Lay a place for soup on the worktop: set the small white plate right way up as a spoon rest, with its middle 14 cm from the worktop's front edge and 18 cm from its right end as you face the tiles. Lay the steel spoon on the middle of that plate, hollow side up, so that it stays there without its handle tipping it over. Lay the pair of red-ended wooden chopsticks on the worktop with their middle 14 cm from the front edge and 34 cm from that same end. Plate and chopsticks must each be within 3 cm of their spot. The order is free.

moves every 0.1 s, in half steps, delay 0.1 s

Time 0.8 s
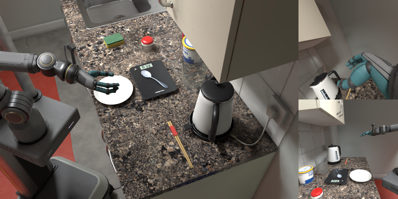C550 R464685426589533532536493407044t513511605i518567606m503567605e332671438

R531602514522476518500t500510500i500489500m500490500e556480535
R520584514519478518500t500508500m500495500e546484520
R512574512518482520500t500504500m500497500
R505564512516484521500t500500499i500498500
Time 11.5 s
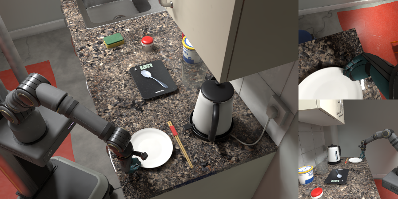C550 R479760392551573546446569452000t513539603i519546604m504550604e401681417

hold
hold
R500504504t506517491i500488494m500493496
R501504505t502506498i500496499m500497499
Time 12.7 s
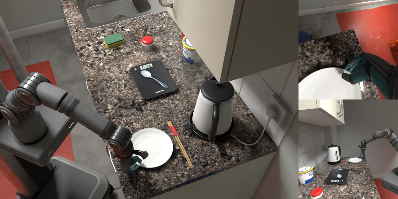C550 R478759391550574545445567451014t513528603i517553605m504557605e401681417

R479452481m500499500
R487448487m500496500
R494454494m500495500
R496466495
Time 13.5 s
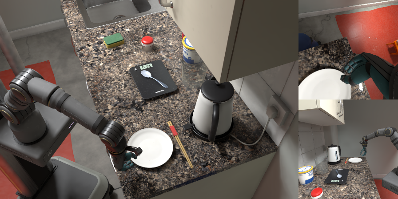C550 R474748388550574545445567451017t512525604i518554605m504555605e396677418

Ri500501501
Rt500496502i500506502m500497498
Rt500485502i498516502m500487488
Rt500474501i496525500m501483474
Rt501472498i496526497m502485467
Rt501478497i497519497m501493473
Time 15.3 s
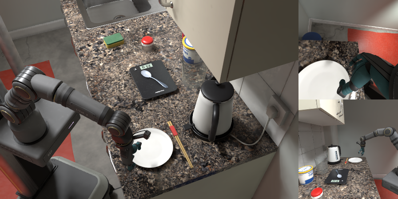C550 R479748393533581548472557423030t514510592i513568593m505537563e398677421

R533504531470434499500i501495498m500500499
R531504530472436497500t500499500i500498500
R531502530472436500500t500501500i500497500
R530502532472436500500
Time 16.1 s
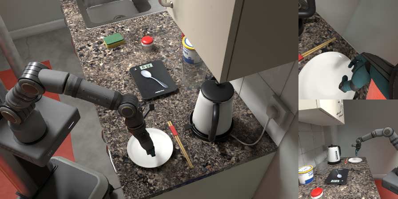C550 R489750404500596528545526414014t514520590i515557590m505537561e400678426

R532502536469436500500t500497501
R531504535469436500500
R530504536469436500500
R529504538469436500500
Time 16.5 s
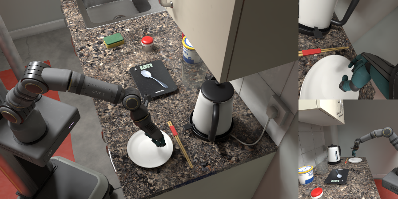C550 R495750410492599507576511436016t514519590i514559591m505537562e402678427

R528502540468436499500
R527502541468436499500
R526502539465438500500
R528506540467438501500
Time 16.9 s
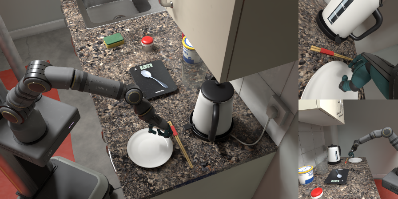C550 R500751417494599484595501470016t514519590i514560591m505537562e403679429

R530510543468438499500
R533514543469440498500
R532518540472448497500
R531520535476456497500
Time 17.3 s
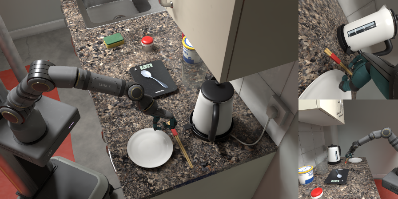C550 R505753424504593463600499508016t514519590i514560591m505537562e405680430

R524518526482468499500
R517514519488476497500
R508506510
hold
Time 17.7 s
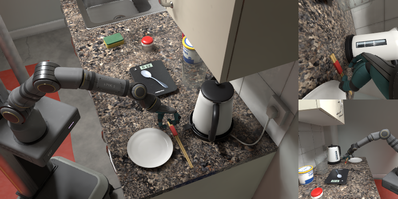C550 R511756430515587454595500531016t514519590i514560591m505537562e408683431

R500500500500500500500
hold
hold
R499498497
hold
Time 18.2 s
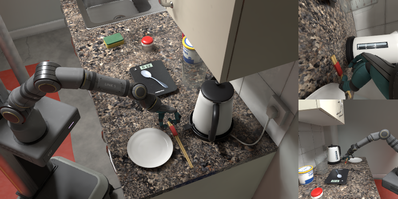C550 R511756430516587453594500533016t514519590i514560591m505537562e408683432

R504506498
R511522502
R515536502
R512540503
R507534500
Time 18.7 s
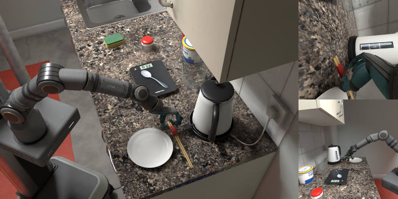C550 R513760431516587453594500533016t514519590i514560591m505537562e410685432

R503530499
R499524497
hold
R498504499
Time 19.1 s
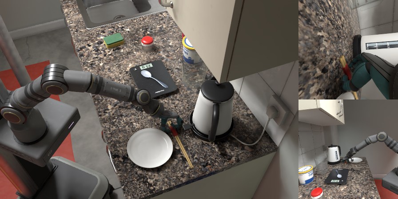C550 R514766431516587453594500533016t514519590i514559591m505537562e413687433

hold
Rt501505500i501495500
hold
hold
Ri500496500
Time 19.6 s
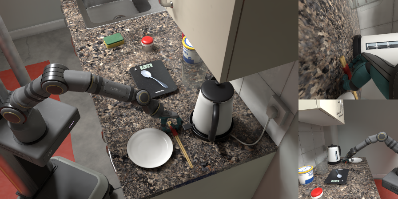C550 R514766431517587453594500533012t514522590i514557591m505537562e413687434

Ri500496500
Rt500501501i500496501
Rt500502501i500496501
Rt500503500i500496500
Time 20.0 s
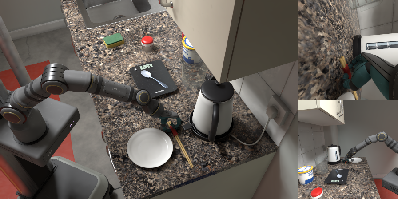C550 R514766431517587453594500533008t514524590i515553591m505537562e413687434

R499504497t500501500i500499500
Rt501502499i501497499m500500499
Rt501504498i501495498m500500497
Rt501506497i501493497
R499498497m500500497
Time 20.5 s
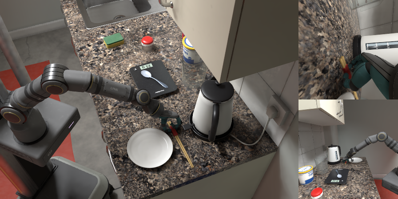C550 R514766431517587453594500533006t514526590i515552591m505537561e413687434

R499490497t501507497i501492497m500500497
R495480497
R491470495t500504499i501495498m500500497
R487464495t500502499i501497499
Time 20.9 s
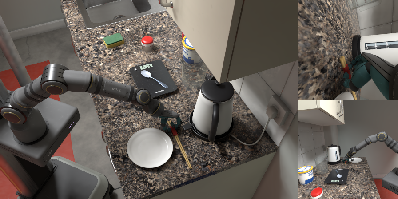C550 R514764431516587453594500533006t515526590i515551592m505537557e412687433

R484462493m500500498
R484468493
hold
hold
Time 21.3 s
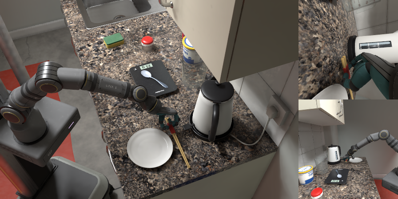C550 R511758430517587453594500533006t514525590i515551592m505537555e408683432

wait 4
R499498497
hold
hold
hold
R485494505497492498500e486488496
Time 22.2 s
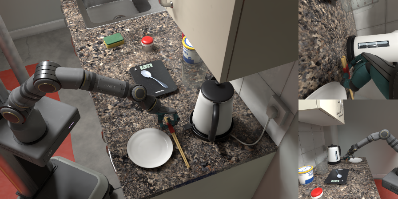C550 R511757429516587453594500533006t514525590i516551592m505537555e408683432

R468490511495484497500
R449484519491476495500
R438482522490472494500
R431480526487466495500
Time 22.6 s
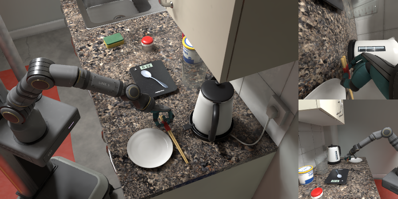C550 R505755432523584452590499543006t514525590i516551592m505537555e404679432

R426480526487462495500t501504499i500495498
R426486523490460497500t501505499m500501499e433462546
R428492520492462498500t501506498i501494497e439470548
R430498516497462498500t500507498i501493497m500501498
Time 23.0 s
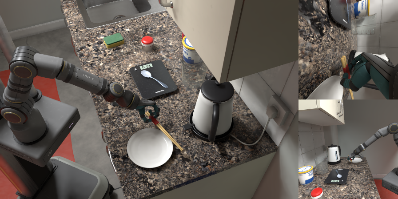C550 R492752436538580453578500563006t515525590i515551592m505537554e391671437

R431500510499460497500t501508497i502492496
R433504507500458500500
R432504509500456500500
R434506510499456502500i501492496
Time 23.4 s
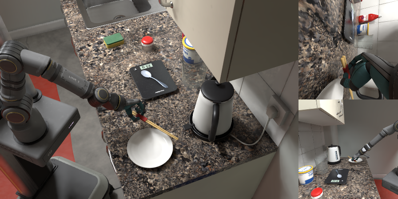C550 R480752439550579463560500580006t515526591i516551592m505538553e381667440

R438506507500456500500
R444508504501456503500
R451510501501456503500
R456512499501456503500
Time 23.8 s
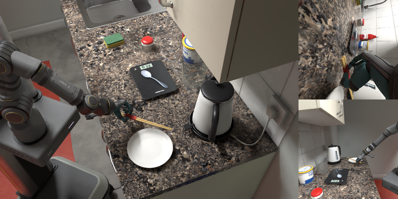C550 R469753441558579478536500593006t515526591i516551592m505538553e375665438

R462512498499456502500
R467514497501456503500
R472516497501456503500
R474518496501458503500
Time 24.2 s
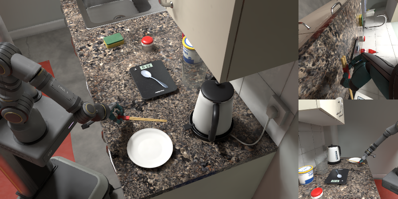C550 R462755442561579495509500600006t515526591i516551592m505538553e376665437

R477520496501458503500t500506498i500494497
R480520498501458503500t500504499i500496498
R488522497500460504500t500503499m500500501
R494522499500464504500
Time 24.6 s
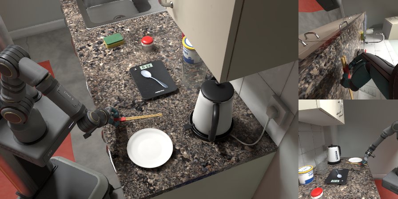C550 R458759442559580511482500598006t515525591i515551592m505538553e383667435

R498524499500470504500m500499501
R498526499501480503500m500499501
R498526499499488502500i501497498
R498518499t500501499i500499499
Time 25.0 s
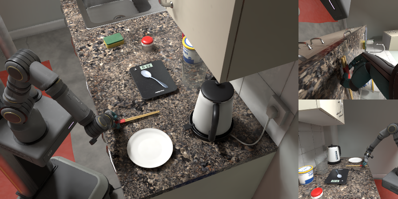C550 R457763442554582520466499594006t515525591i515551592m505537554e391670434

R501510498t500499500i500501500m500501499
R501502498500498500500
Rt500498500i500502500
Rt500497501i500502500
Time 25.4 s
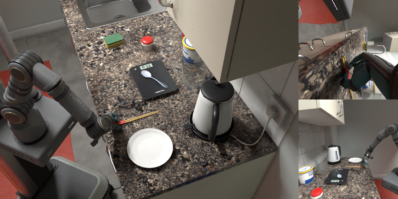C550 R457765442553582521464500593008t515524591i515552592m505538553e393672433

Rt499496500i499504500
Rt499495501i499506500m500499504
Rt499497500m500498506
Rt500500499m500499506
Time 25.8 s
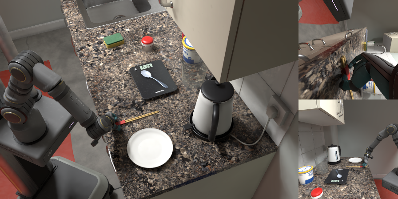C550 R457765442553582521463500593015t514519591i514557592m505537555e393672433

Rt500501499m500500505
hold
Rm500500502
hold
Rm500500501
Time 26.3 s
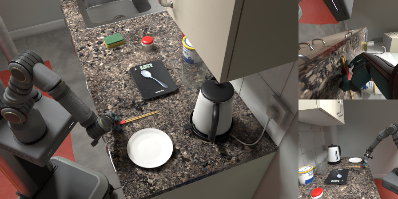C550 R457765442553582521463500593015t514520590i514559592m505537562e393672433

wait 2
R501484498
R500464500
R507442511501506503500
R517432531500516504500t500501500i500499500
R532442559502528508500t500503500
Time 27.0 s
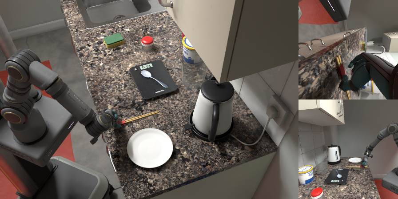C550 R457760443553582521464500593015t514520590i514559592m505537562e390670434

R546464583503540511500t500503499i500497499m500500499
R556484601503548514500t500502500i500497500m500500501
R559494607503552514500t500500499i500498500m500499500
R558496609503552514500t500498500m500500501
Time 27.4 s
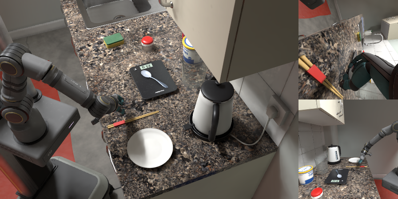C550 R465752455551585510485497599012t514522590i514557591m505537562e384667438

R559496607502552513500t500502501
R561496608502552513500t500502500i500497499m500500499
R561496608502552513500t500502500i500498500m500501500
R559496607503552514500i500498499
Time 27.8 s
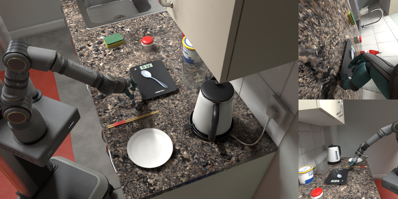C550 R473752472545589497514497599011t514523590i514556592m505536563e386668444

R560496603503550514500t500499500i500500501
R554496593503544511500t501500500i500499500
R546496579502538508500t501503499i501496499m500500498
R535498558501530505500t500500501i500499500m500499500
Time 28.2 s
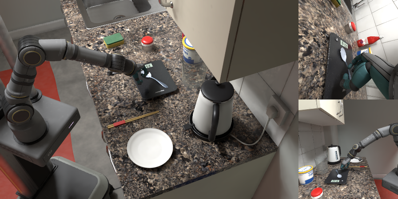C550 R485752493532594485547499588010t514523590i515555592m505537563e392673456

R527498541501522503500t500500501i500501500
R516498524499512502500t500500501m500500501
R507498511500506500500i500501500
hold
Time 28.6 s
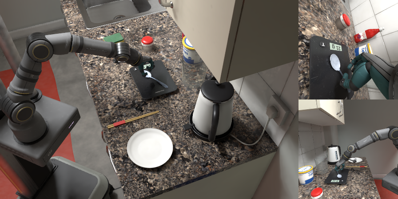C550 R489752502526595481560500580008t515524591i515554591m505536562e394679466

hold
R510516494500506500500
R520532493500512500500
R523542493500512500500
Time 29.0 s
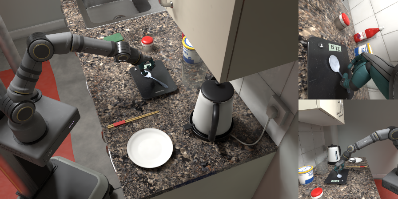C550 R490752503526595480562500579008t515525591i515554591m505537562e394679467

R516538496500510500500
R508534495
R502530497
R499520497
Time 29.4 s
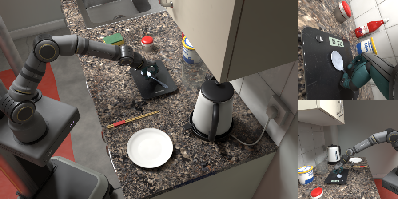C550 R493759502524595478567500574008t515525591i515554591m505537562e398683470

R499508497
hold
hold
Rt500504500i500496501
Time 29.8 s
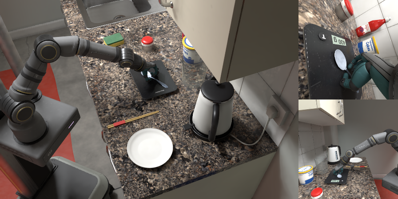C550 R494761502524595478567500574008t515525590i515554591m505537562e398684470

hold
Ri500496500
Ri500495500
Rt500501500
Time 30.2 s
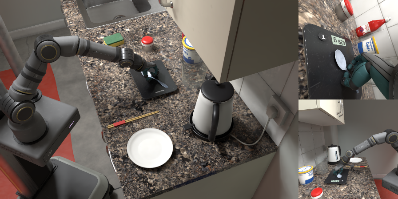C550 R494761502524595479567500574003t515528590i515551591m505537562e398684470

Rt500502500i500496501
Rt500503500i500498501
Rt500500499i500499500
Rt501502498i501497498m500500497
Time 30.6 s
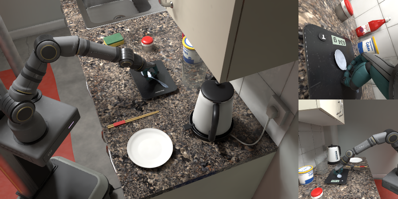C550 R494761502524595479567500574000t514530591i515548591m505537562e398684470

hold
R499500497t501503499
R499494497i500497500m500500497
R499488497
